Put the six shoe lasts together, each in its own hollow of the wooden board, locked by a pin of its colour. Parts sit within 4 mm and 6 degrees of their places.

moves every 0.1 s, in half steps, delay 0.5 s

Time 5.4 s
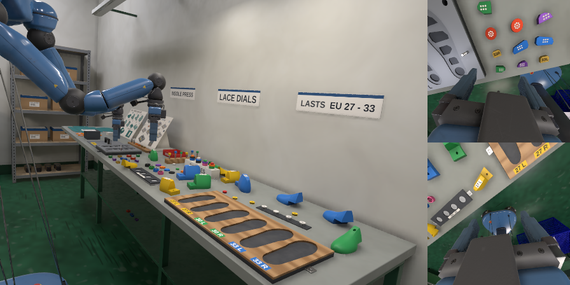C509 R441548545500600500518500402094e371515515 L347581712500600500518500402094e314527640

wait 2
B503498502
B506497503
B509495505
B511494506
B513492508
B516491510
B518489511
B521488512
B523487514
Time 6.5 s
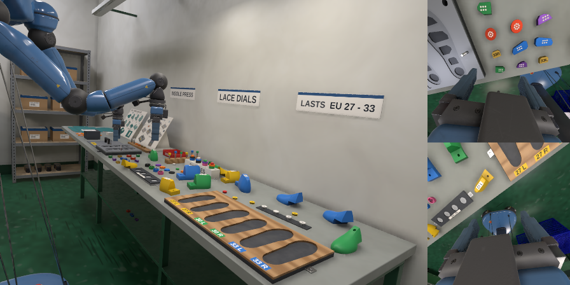C509 R443548546500600500519500402094e373515515 L348581712500600500519500402094e315527639

B525486515
B526485516
B529484517
B530483518
R500500500 B532482519
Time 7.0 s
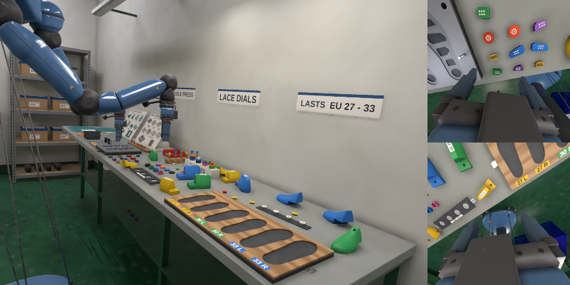C509 R453548549500600500523500403094e384515515 L351581711500600500523500403094e321527637

B533481520
B534481521
B535480521
B536480521
B536480521
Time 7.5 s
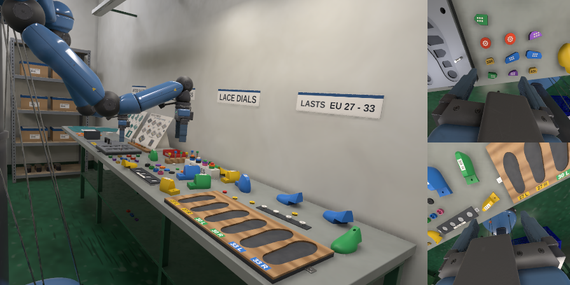C509 R470548554500600500529500404094e402515516 L357581709500600500529500404094e331527634

B536480522
B536479522
B536479522
B536480521
B535480521
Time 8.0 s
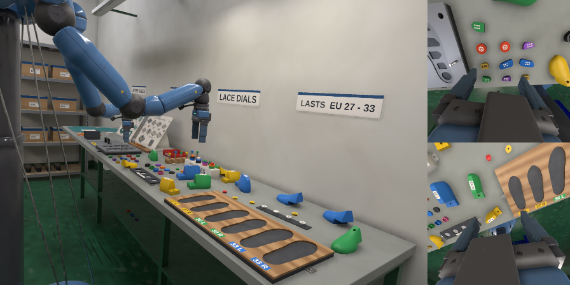C509 R489548562500600500537500407094e424515519 L364581708500600500537500407094e344527630

B535481521
B534481520
B533482519
B531482519
L498498499 B529483518
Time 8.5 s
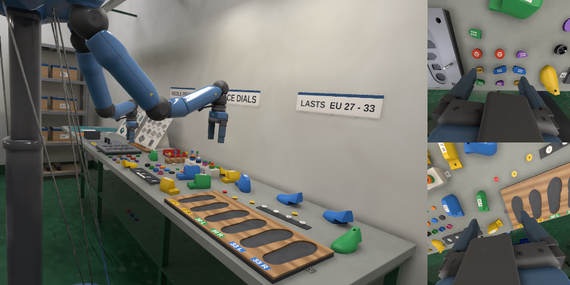C509 R508548572500600500545500410094e447515523 L372581707500600500544500410094e358527628

B528484517
B526485516
B524486515
B522487513
B520489511
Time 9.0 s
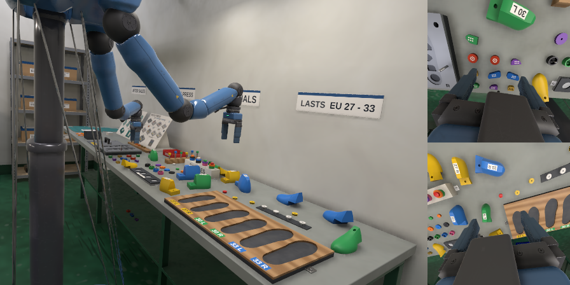C509 R525548583500600500551500414094e468515530 L379581707500600500551500414094e371527627

B517490510
B515492509
B513493508
B510494506
B507495504
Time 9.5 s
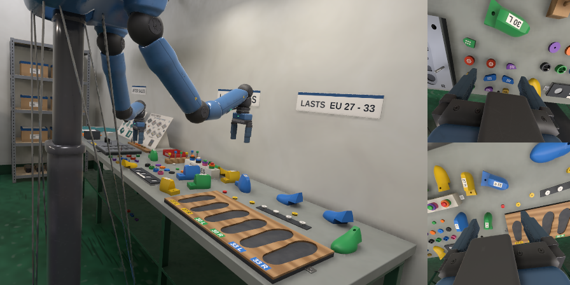C509 R537548592500600500556500417094e484515535 L384581707500600500556500417094e381527627

B504497503
hold
hold
hold
hold
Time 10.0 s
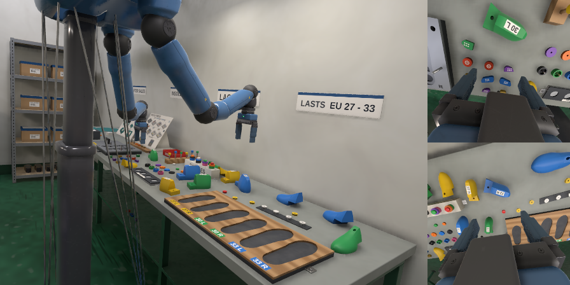C509 R543548596500600500558500419094e492514539 L386581707500600500558500419094e387527627

hold
hold
hold
hold
hold
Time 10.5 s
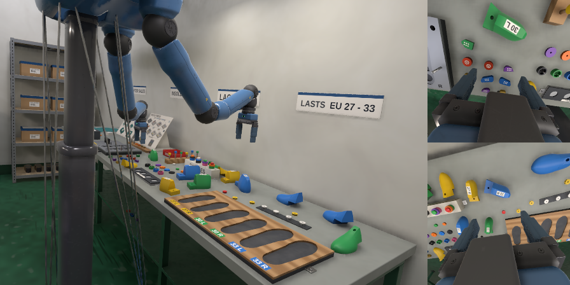C509 R543548597500600500559500419094e494515539 L386581707500600500558500419094e388527627

hold
hold
R497500503507496495475 L507498504500486500470
R494500508512486489500 L518496510500470500500
R472502515509462489500 L528488516500450500500
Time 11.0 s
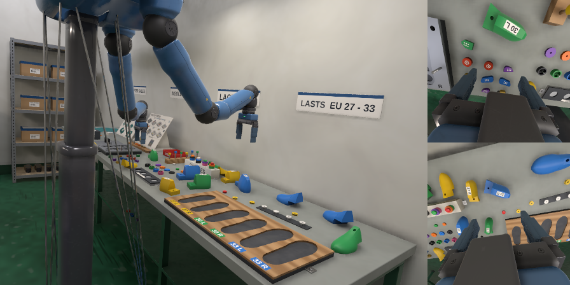C509 R543548597500600500559500419094e494515539 L387581707500600500558500419094e388527627

R452504523504438493500 L536482522500432500500
R440510525498428496500 L542474527500424500500
R439514527495426496500 L542470527500422500500
R440520525494424498500 L544470526500422500500
R441522524493424499500 L544472526500422500500
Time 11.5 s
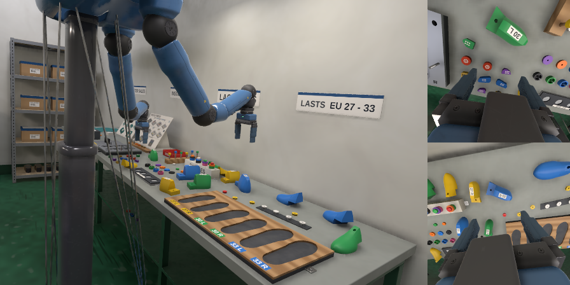C509 R542548598505600506565501424094e492517538 L389580708500600500571500429089e388526628

R440524523490426502500 L539476522501428498500
R440526523489426504500 L533482520501440498500
R441528524492426504500 L523492514500458500500
R440528525496426502500 L514498509500474500500
R440528525499424502500 L506498505500488500500
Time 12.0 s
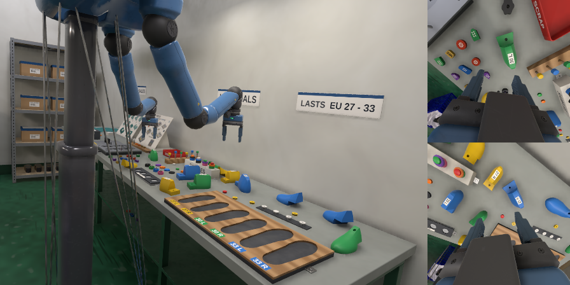C509 R526552605504600506599497484069e483521538 L400573715500600500600500493064e393521635

R440528525500424500500
R440528525500426500500
R440526525500424500500 L500500497
R441524524500424500500
R443522525500426500500
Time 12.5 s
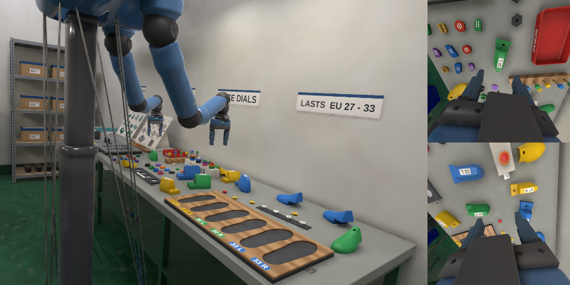C509 R509559612500600500585500553069e477521542 L407570720500600500593500536064e397516640

R441518527500426500500
R441514527502426501500
R447510523502432501500
R455504520500442500500
R469502513500460500500
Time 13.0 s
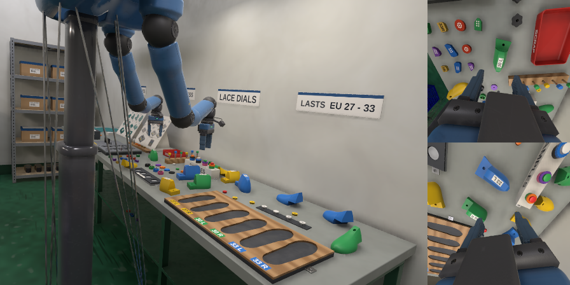C509 R493567619500600500529500596069e469522544 L407570720500600500593500536064e397516641

R482500509502476501500
R492500504502488501500
hold
hold
hold
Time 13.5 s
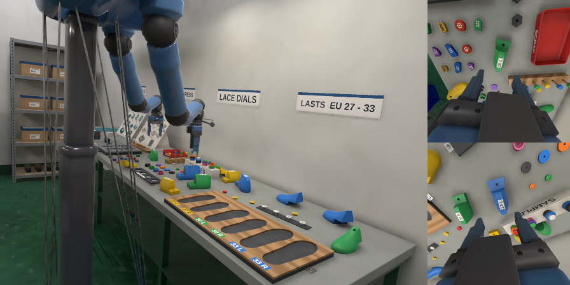C509 R479570625500600500468501595069e463520547 L407570720500600500593500536064e397516641

hold
hold
L498498499
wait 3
R498504499 L500504500
R498516499e499516502 L500516500e500518500
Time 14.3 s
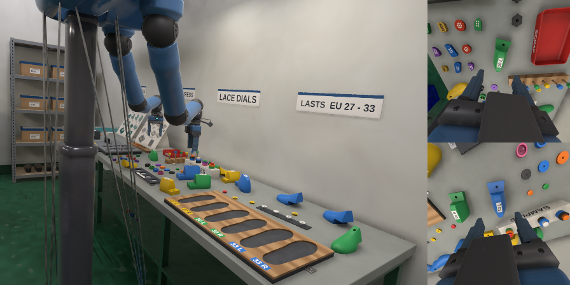C509 R477570626500600500460500592069e463520548 L407570720500600500593500536064e397516641

R500532500e499534502 L500532500e498536499
R500544500e499542502 L500546500e498546499
R502550501e500542500 L500550500e498544499
R500550500e500542500 L500548500e498542499
R501540498e500540500 L500542500e500542500
R498536499e499540502 L500536500e500540500
R498528499e499538502 L500526500e500540500
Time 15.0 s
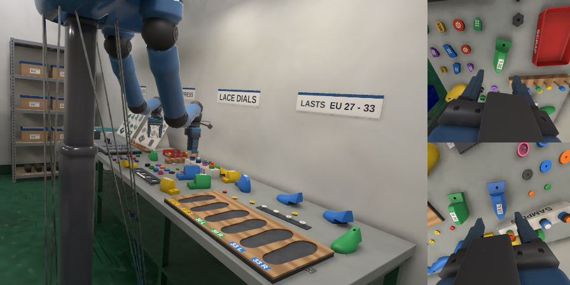C509 R477574626500600500460500592069e462524548 L407574719500600500593500536064e397519641

Re500524503 L500512500e500526500
hold
R500500500
hold
hold
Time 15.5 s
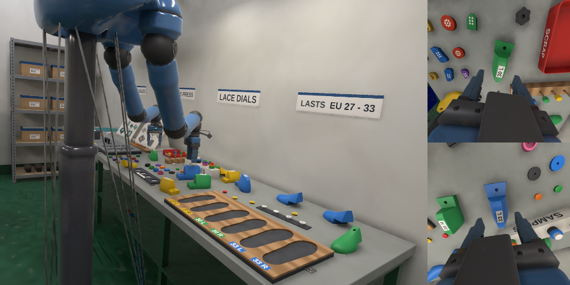C509 R477586626500600500460500592069e463535548 L407586720500600500593500536064e397531640

R502528501498500499500 L502528501
R503556503 L503558505501500498500
R503576503 L503578505
R502582501 L502582501
R501560498 L501560498
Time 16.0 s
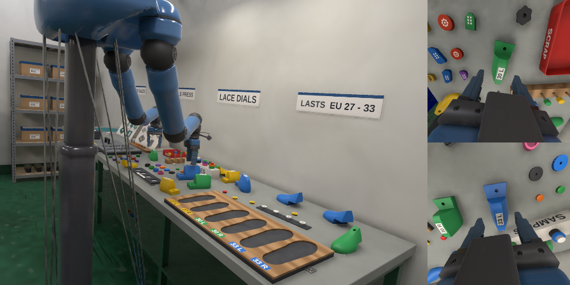C509 R477589626500600500460500592069e462539548 L407588720500600500593500536064e397534641

R500532497 L500530500
R498514499 L500512500
R498506499 L500508500
R500502500
L500500500
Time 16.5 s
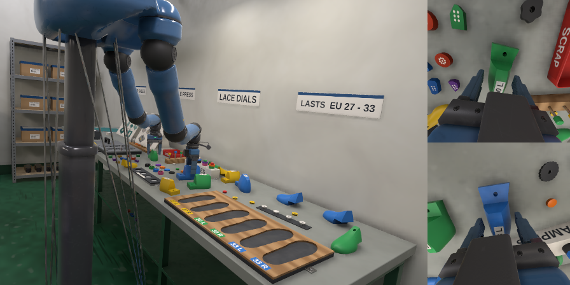C509 R478604627500600499460501592069e463538549 L408604720500600500593500536064e397533642

hold
hold
R500500500500500500460 L498498499500500500460
R500500500500500500460 L498498499500500500460
R500498500500500500460 L500500500500500500460
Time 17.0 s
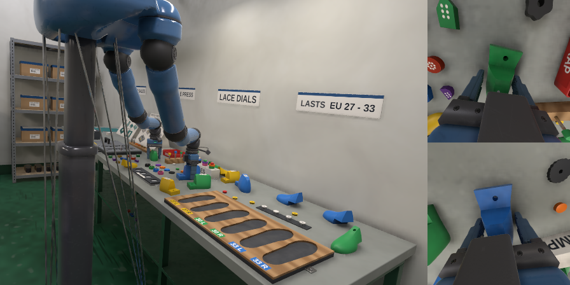C509 R477609626500600500460500592069e463538549 L408609720500600500593499536064e397531643

hold
R500500500500500500460 L500500500500500500460
R498500499500500500490 L500500500500500500490
R498496499500500500490 L500496500500500500490
R500482500500500500490 L500480500500500500490
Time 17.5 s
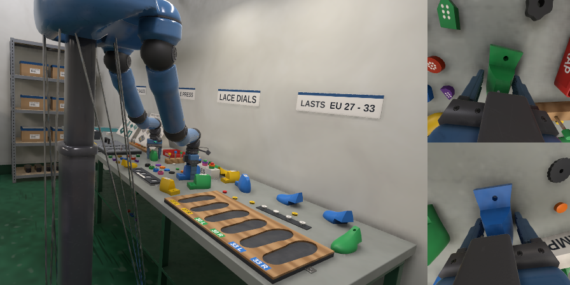C509 R478609626500600500460501592067e463537549 L408609720500600500593499536064e397532643

R500460500 L500458500
R501430498 L500428497
R501404496500502500500 L501402496
R503396484500510500500 L507394482500504500500
R506406468500522500500 L512406463500508500500
